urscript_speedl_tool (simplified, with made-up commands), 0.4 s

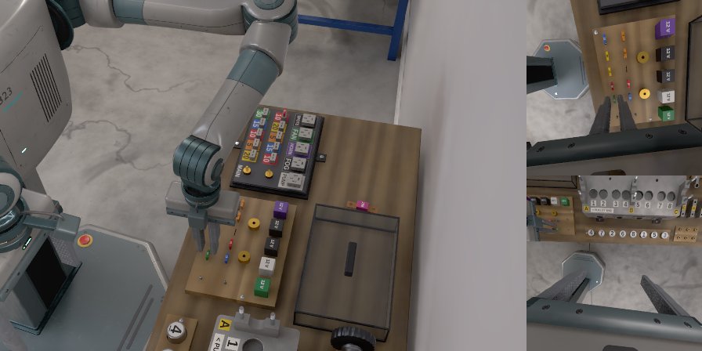R -301 769 414, 0 100 0, -32 0 -95, 128. L -109 1049 685, -1 100 1, 98 1 -21, 17. Camera 1085, 0 77 64, 100 0 0

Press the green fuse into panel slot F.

right: speedl(in_tool([0.000, -0.001, 0.000, 0.00, 0.00, 0.00]), a=5)
right: rq_move(0)
left: speedl(in_tool([-0.001, 0.001, 0.028, 0.00, 0.00, 0.00]), a=5)
left: rq_move(221)
